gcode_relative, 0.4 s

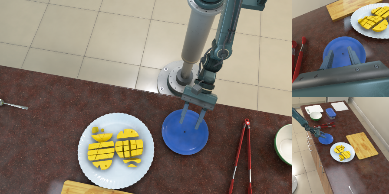R 581 -7 68, 80 -15 -58, -19 -98 0, 45. Camera 865 -102 947, -37 -8 -93, -19 98 0

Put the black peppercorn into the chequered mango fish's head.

G91 G1 X7.8 Y-2.0 Z-22.0 A0.0 B0.0 C0.0 S14.9
